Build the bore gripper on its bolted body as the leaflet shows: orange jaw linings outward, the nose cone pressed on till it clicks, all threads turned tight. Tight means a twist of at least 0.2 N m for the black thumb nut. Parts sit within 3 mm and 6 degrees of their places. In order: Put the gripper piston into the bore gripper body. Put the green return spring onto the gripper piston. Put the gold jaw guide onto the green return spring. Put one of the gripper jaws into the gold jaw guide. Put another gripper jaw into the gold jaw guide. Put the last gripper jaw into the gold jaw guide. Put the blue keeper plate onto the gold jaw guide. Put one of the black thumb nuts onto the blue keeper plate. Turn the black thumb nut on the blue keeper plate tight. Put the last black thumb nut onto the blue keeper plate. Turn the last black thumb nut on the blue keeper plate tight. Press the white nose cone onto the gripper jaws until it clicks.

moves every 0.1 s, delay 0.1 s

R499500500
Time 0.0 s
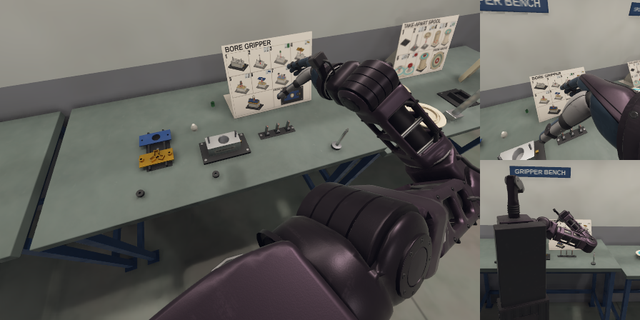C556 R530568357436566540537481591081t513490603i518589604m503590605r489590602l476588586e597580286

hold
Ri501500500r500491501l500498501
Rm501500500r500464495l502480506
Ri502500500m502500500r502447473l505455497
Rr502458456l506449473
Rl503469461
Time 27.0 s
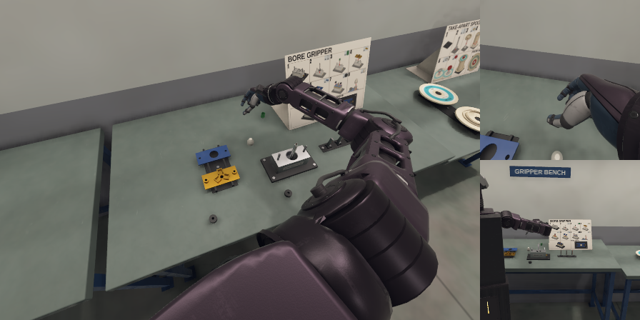C556 R505616388441581492484498599020t513516605i513562605m505537562r491534556l482533550e577580316

hold
R510507506500509501500
R521515512500519501500
R527519515499526501500
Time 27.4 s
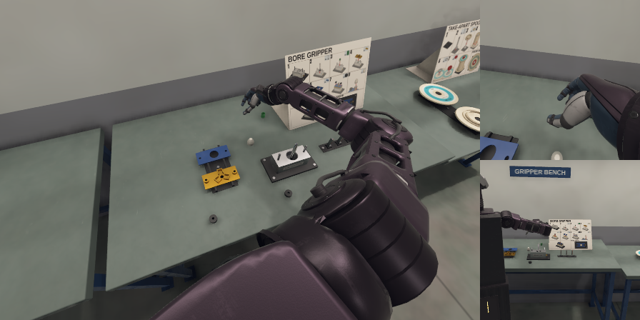C556 R506617390441580495488497599021t513516605i513562605m505537562r491534556l482533550e577580316

R528519514499531502500
R528518515500534502500
R527518515501534502500
R527519516501534502500
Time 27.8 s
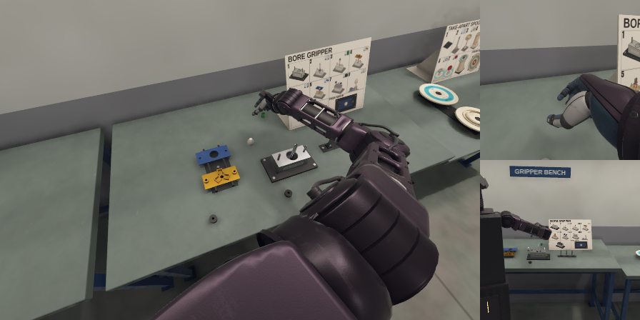C556 R518625397441579519529499596021t513516605i513562605m505537562r491534556l482533550e577587312

R525520516501534502500
R523522517501535502500
R519524519502534501500
R510524519502526501500
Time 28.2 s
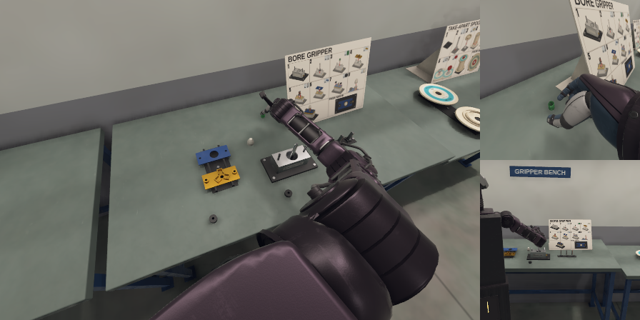C556 R529634405454576546571500570021t513516605i513562605m505537562r491534556l482533550e566601309

R503523518501518500500
R499515511
hold
R500500499500501500500
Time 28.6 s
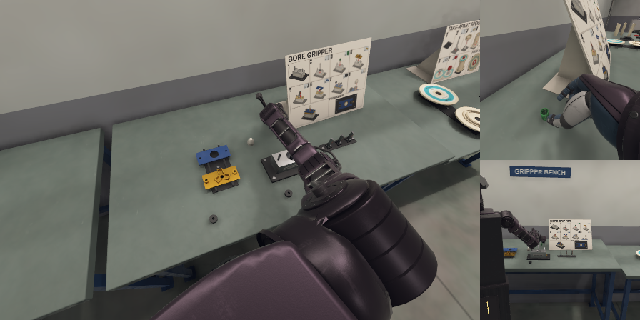C556 R533642412468575557587500549021t513516605i513562605m505537562r491534556l482533550e552606312

hold
hold
R499499499
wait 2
R496509505
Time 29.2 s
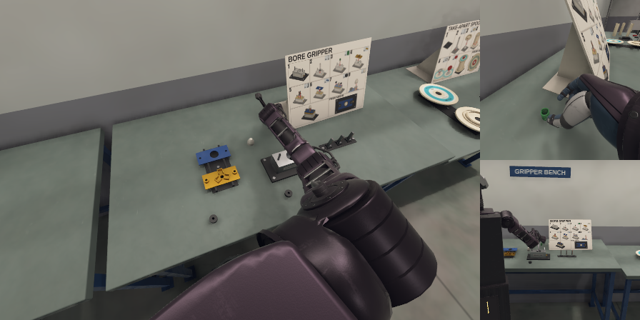C556 R533643412468575557587500548021t513516605i513562605m505537562r491534556l482533550e551606313

R492517511
R490519514
R491516512
R495509506
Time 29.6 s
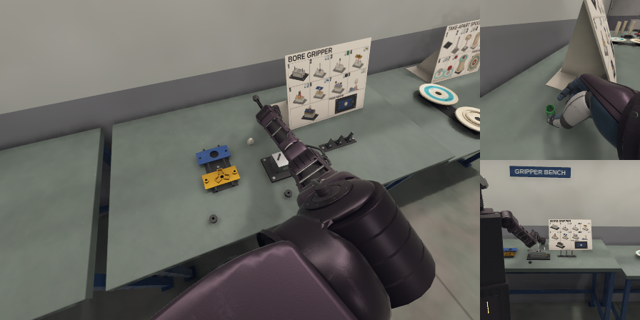C556 R530648417468576557587500548021t513516605i513562605m505537562r491534556l482533550e545606316

hold
R500499498
Rt500507500i500495500
hold
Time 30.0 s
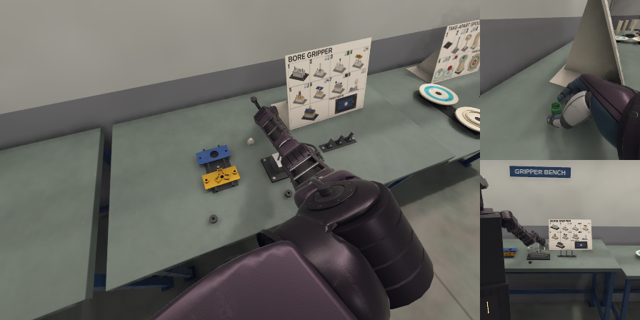C556 R529651418468575557587500548021t513516605i513562605m505537562r491534556l482533550e541605318

Rt500507500i500495500
Rt500505500i500495500
Rt500504500i500495500
Rt500505500i500495500
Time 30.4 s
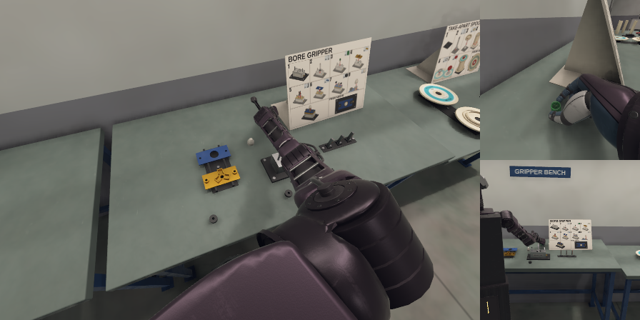C556 R529651418468576557587500548010t513524605i513556605m505537562r491534556l482533550e541605317

Rt500502499i500498499
Rt500507498i501493498m500500499r500500499l500500499
Rt501513496i502487496m500500497r500500497l501500498
Rt501516495i502485495
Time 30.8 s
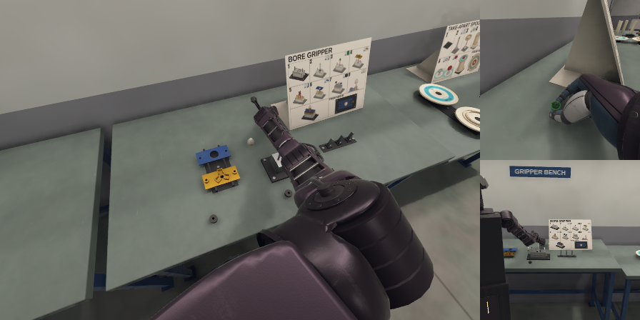C556 R529651418468576557587500548007t513526605i513554605m505537562r491534555l482533550e541605318

Rm500500497l501501498
Rt501516495m500500497r500500498l501500498
Rr500500498
Rm500500497r500500498l500500498
hold
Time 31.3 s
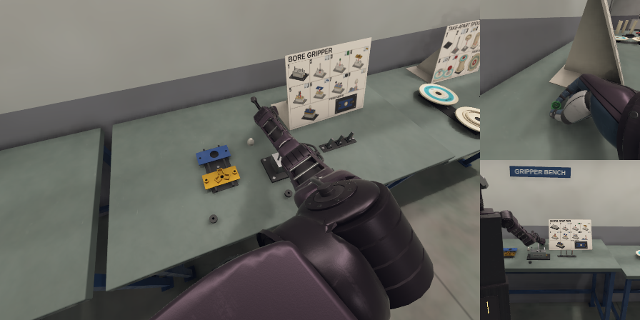C556 R529651418468576557587500548006t513527605i513553605m505537557r492534551l483533547e541605318

Rm500500498r500500498l500500498
Rm500500498r500500498l500500498
hold
hold
Rm500501499r500501499l500501499
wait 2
R500484499
R500469499r500501499l500501500
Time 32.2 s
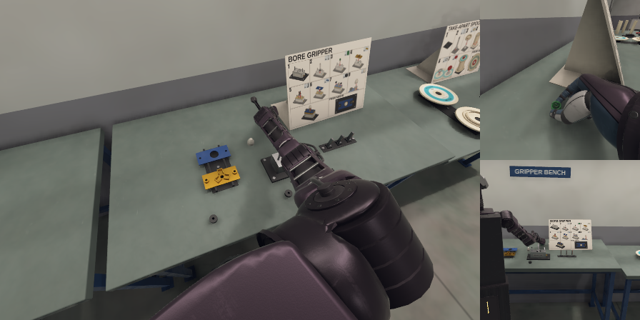C556 R529651418468576557587500548006t513527605i513553605m506538553r492535548l482534543e541605318

R500459498e517494502
R499456499e516491504
R499462499
R499470499
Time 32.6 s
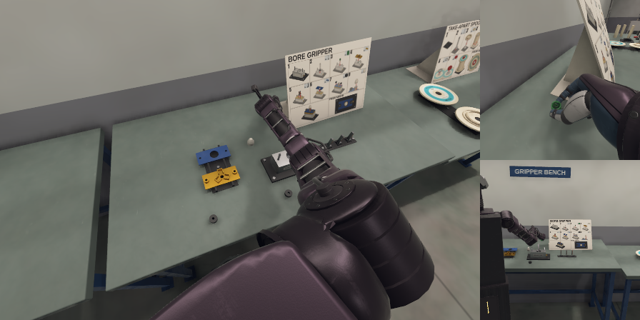C556 R529636418468576557588500548006t513527605i513553605m506538553r492535547l482535543e547603318

R499483499
hold
hold
hold
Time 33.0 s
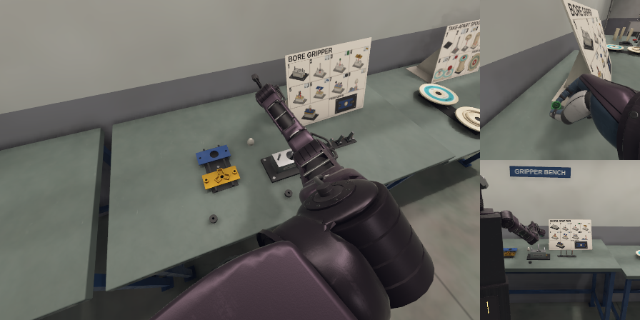C556 R529628418468576557587500548006t513527605i513553605m506538553r492535547l482535543e549601319

B498503500
B492510500
B483521501
B475533501
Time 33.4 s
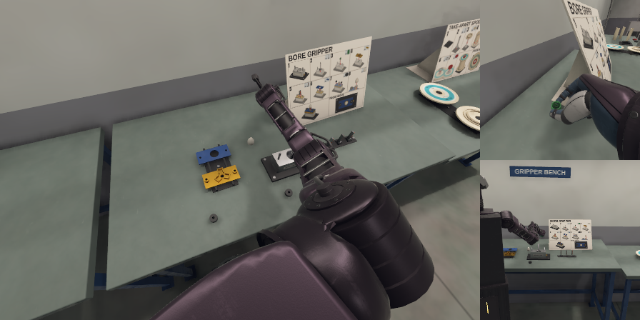C557 R529629418468576557587501548006t513527605i513553605m506538553r492535547l482535543e548601317

B469541501
B465547501
B463549501
B463548501
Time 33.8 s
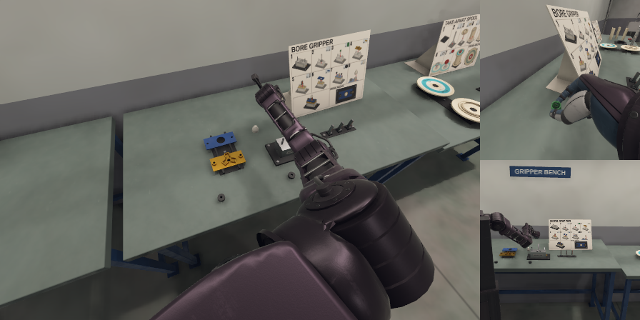C556 R529628418468575557587500548006t513527605i513553605m506538553r492535547l482535543e549601318

B467543501
B472537501
B479527500
B486517500
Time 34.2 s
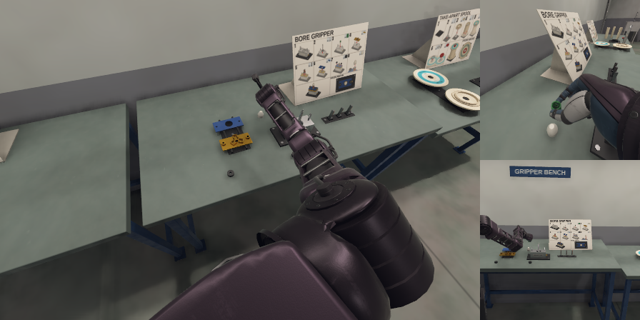C556 R529627419468575558587500548006t513527605i513553605m506538553r492535547l482535543e549601320

hold
hold
hold
R499500500
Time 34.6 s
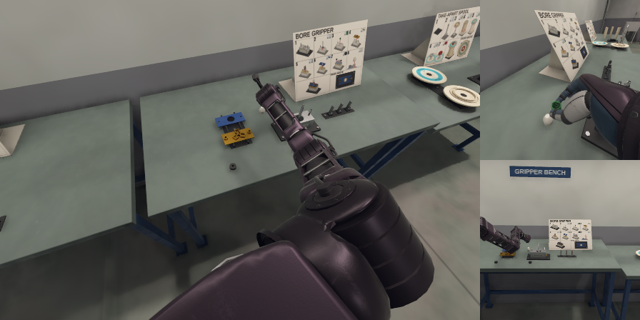C556 R529628419468575557588500548006t513527605i513553605m506538553r492535547l482535543e549601319

hold
hold
hold
hold
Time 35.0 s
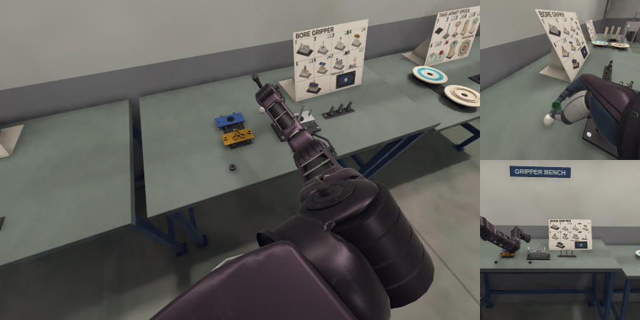C556 R529628418468575557587500548006t513527605i513553605m506538553r492535547l482535543e549601319

hold
hold
R514491491500502500500
R529483483500503500500
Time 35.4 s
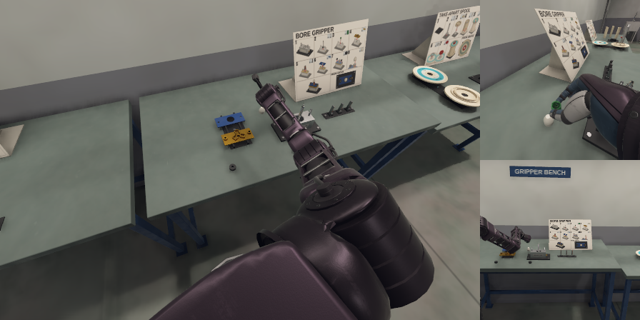C556 R529628418468576557587500548006t513527605i513553605m506538553r492535547l482535543e549601319

R538476478500505500500
R541472476500506500500
R542472476500506500500e538490484
R543474476500506500500e537488483
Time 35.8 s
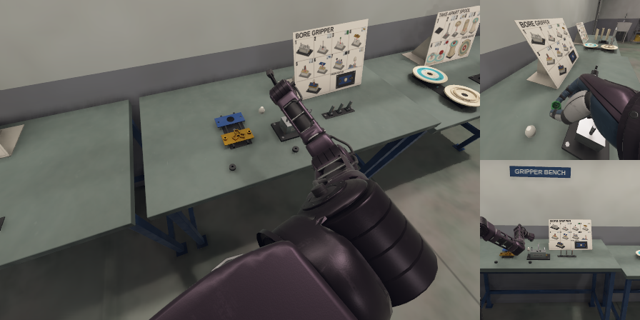C556 R544619410472575559591500542006t513527605i513553605m506538553r492535547l482535543e562600313

R542480477500506500500e533490482
R538488478500506500500
R526502485
R513513492500502499500
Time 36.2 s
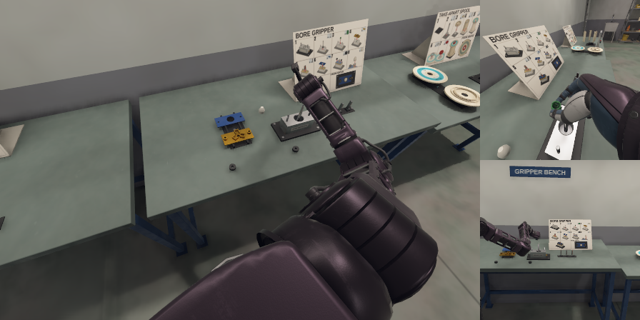C556 R561611401477575562594501535006t513527605i513553605m506538553r492535547l482535543e575596305

R504513497
hold
hold
hold
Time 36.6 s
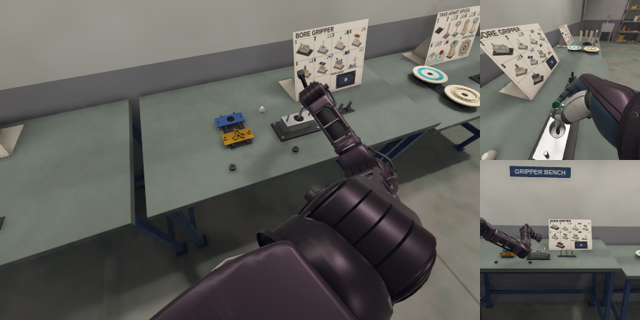C556 R565615399478575562594500533006t513527605i513553605m506538553r492535547l482535543e577598302

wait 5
R499500500
hold
hold
hold
R498500500
R498502500
R499504500
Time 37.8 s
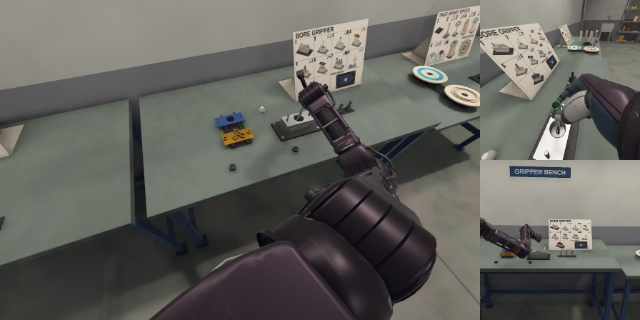C556 R565615400478575562594500533006t513527605i513553605m506538553r492535547l482535543e576598302

R499506500
R499507499
R499507499
R499507499
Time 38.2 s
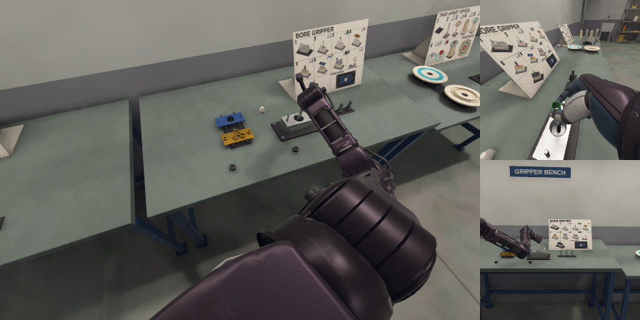C556 R565618400478575562594500533006t513527605i513553605m506538553r492535547l482535543e576599302

R499506499
R499504499
hold
hold
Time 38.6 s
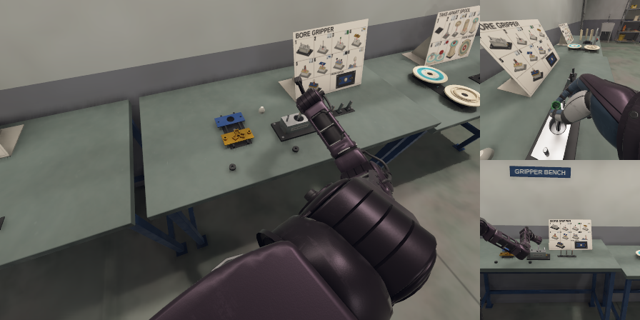C556 R564621400478575562594500533006t513527605i513553605m506538553r492535547l482535543e575600301

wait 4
R500503500
R500509500
R499515499e499502498
R499518499
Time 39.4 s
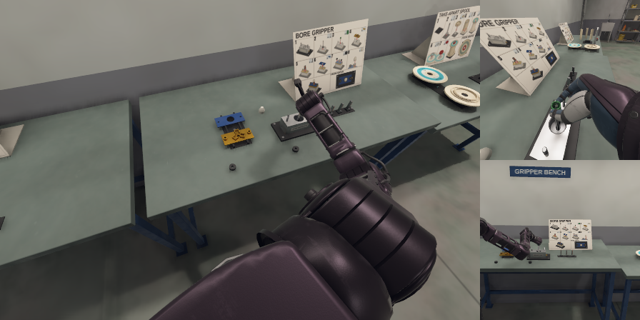C556 R565623400478575562594500533006t513527605i513553605m506538553r492535547l482535543e575601301

R499520499
R499521499
R499518499
R499515499
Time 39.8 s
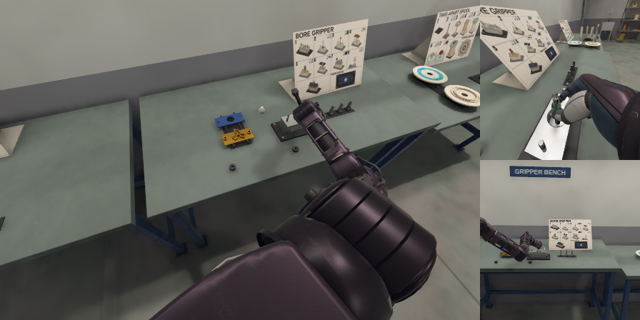C556 R565632400478575562594500533006t513527605i513553605m506538553r492535547l482535543e573603300

R499511499
R499508499
hold
hold
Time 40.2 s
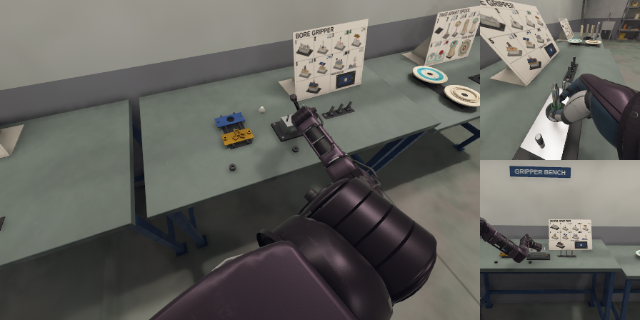C556 R565637400478575562594500533006t513527605i513553605m506538553r492535547l482535543e571605299

hold
Rt501508498i501493498
Rt500499500i500499500
Rt500498500i500502500
Rt500496500i500504500
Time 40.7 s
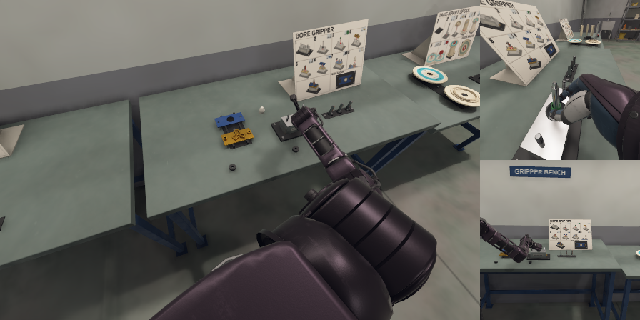C556 R565637400478575562594500533008t513525605i513554605m506538553r492535547l482535543e571605299

Rt500494500i500505500m500500502r500500501l500500501
Rm500499505r500499503l500499503
Rt500497500i500501500m500498506
Rm500499506r500499505l501499504
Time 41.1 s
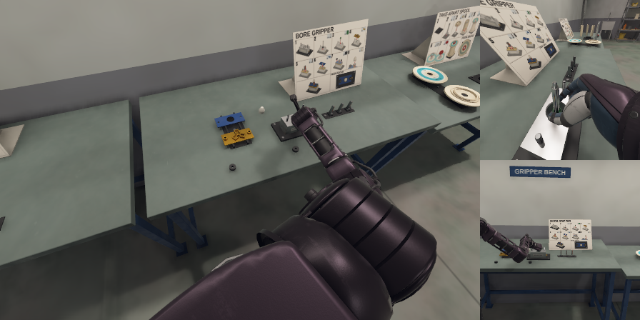C556 R565637400478575562594500533016t513520605i513559605m506537556r492535549l481534545e571605299

Rm500500502l500500503
Rm500500502r500500504
Rm500500502r500500502l500500501
Rr500500502l501499502
hold
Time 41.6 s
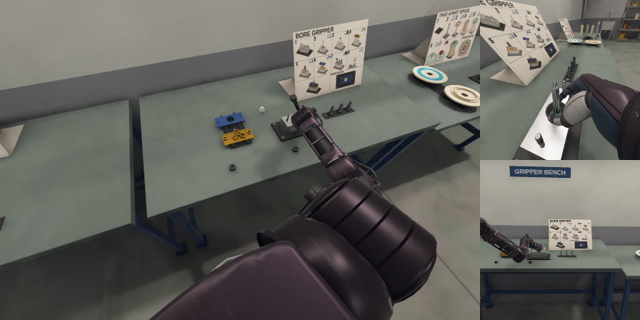C556 R565637400478575562594500533016t513519605i513559605m506536561r492534555l482534549e571605299

R500493499
R500480498
R501471493e514489499
R504469484
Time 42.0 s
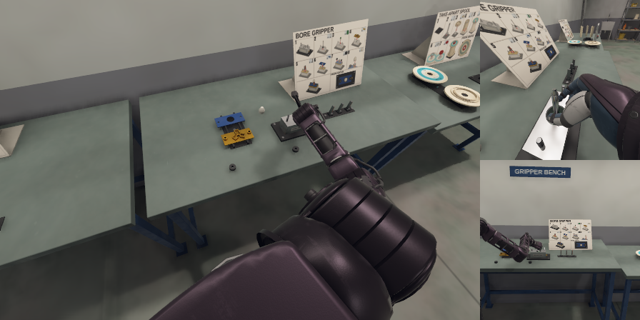C556 R565631399478575562594500533016t513519605i513559605m506536562r492534556l482533550e572605299

R501471474498496499500
R492471467495489498500
R480474467493481497500
R469479472491476495500e526473493
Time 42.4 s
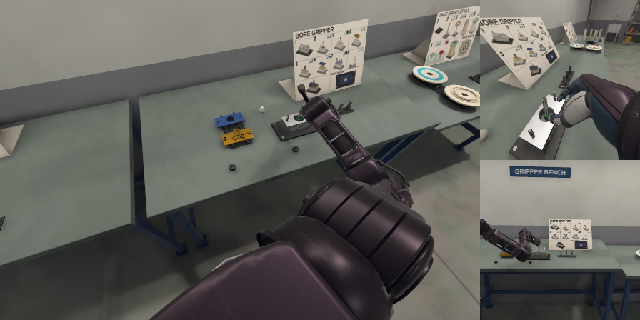C556 R563619388474578557591500542016t513519605i513559605m506536562r492534556l482533550e581600294

R460485478490473493500e526459506
R454490483490471492500e518458515
R452494487490471491500e507466521
R449498490491471490500e500469527
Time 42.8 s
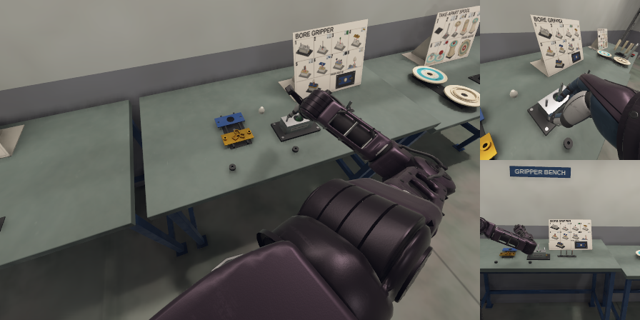C556 R546614379465587534568499573016t513519605i513559605m506536562r492534556l482533550e590587295

R450501494493472491500e495468531
R454504497495474491500
R459506498496476491500
R461508500497477491500
